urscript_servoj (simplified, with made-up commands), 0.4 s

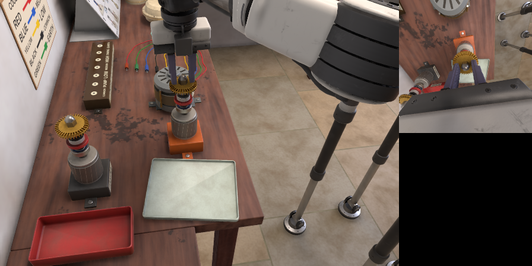R joints -39 108 85 118 72 86 19, 625 -158 202, -1 0 -100, -99 15 1, 28. Torso joints 558. Camera 785 413 609, -24 -68 -70, -95 32 1
servoj([-0.6812, 1.8779, 1.4823, 2.0628, 1.2489, 1.5082, 0.3328])
rq_move(190)
set_torso([0.558])

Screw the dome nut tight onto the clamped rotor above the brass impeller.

servoj([-0.6826, 1.8939, 1.4912, 2.0620, 1.2384, 1.4927, -0.5820])
